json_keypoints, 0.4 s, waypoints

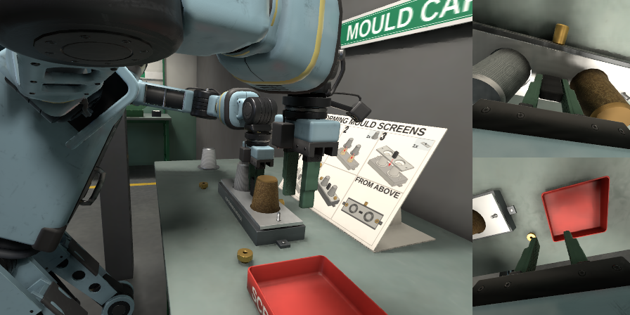R 415 -391 167, 0 0 -100, -1 -100 0, 44. L 467 -96 71, 0 0 -100, -1 -100 0, 32. Base. Camera 187 -752 318, 31 92 -23, 95 -31 4
{"right": {"points": [414.7, -391.3, 287.1, 415.3, -359.4, 167.1, 414.6, -423.4, 167.2]}, "left": {"points": [466.8, -96.5, 190.5, 467.3, -122.1, 70.4, 467.6, -70.2, 70.6]}, "base": [0.0, 0.0, 0.000]}

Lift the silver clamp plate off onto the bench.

{"right": {"points": [414.6, -392.0, 287.4, 414.9, -359.9, 167.4, 414.9, -423.9, 167.4]}, "left": {"points": [466.7, -96.3, 240.5, 467.3, -106.2, 120.5, 467.6, -86.2, 120.5]}, "base": [-0.1, 0.2, 0.000]}
